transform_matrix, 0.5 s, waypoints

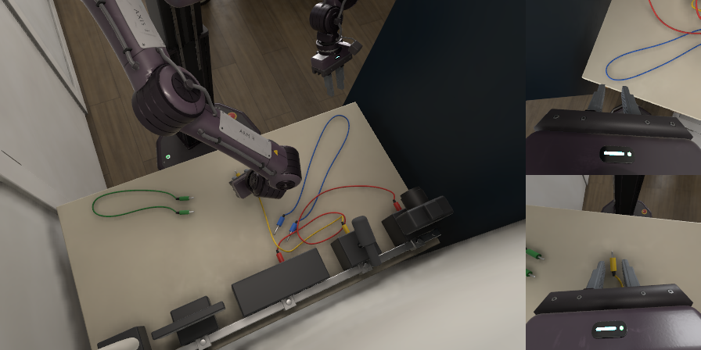R 399 -132 26, -51 3 -86, 5 100 0, 30. L 366 237 104, 50 0 -86, 0 -100 0, 30. Base. Camera 685 -377 975, -25 29 -92, 62 78 8
right matrix: -0.861 0.052 -0.506 0.399 0.044 0.999 0.027 -0.132 0.506 0.001 -0.862 0.026; gripper: 0.030
left matrix: 0.864 0.003 0.503 0.366 0.001 -1.000 0.004 0.237 0.503 -0.003 -0.864 0.104; gripper: 0.030
base: 0.000 0.000 0.000

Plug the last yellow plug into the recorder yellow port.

right matrix: -0.867 0.052 -0.496 0.399 0.046 0.999 0.024 -0.133 0.497 -0.001 -0.868 0.018
left matrix: 0.864 0.003 0.504 0.366 0.001 -1.000 0.005 0.236 0.504 -0.004 -0.864 0.105
